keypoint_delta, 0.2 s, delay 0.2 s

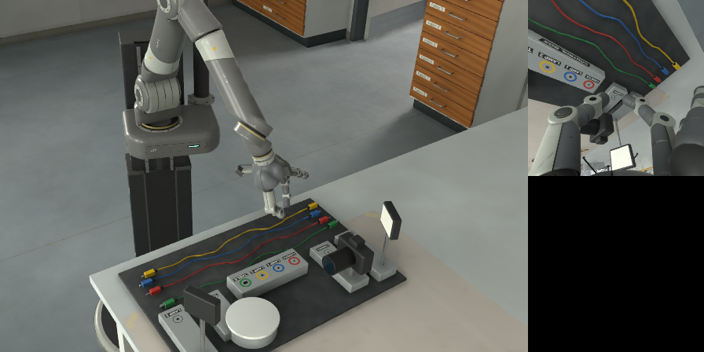R 102 1101 1447, 34 94 4, 35 -17 92, 22, tips 0 -24 176, 30 125 157, 0 21 178, -30 125 157. Base. Camera 1285, 2 57 82, 100 -4 0

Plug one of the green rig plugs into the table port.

R485490489486504493462513508t500501500i500501499m500500500r500501499 B500500500
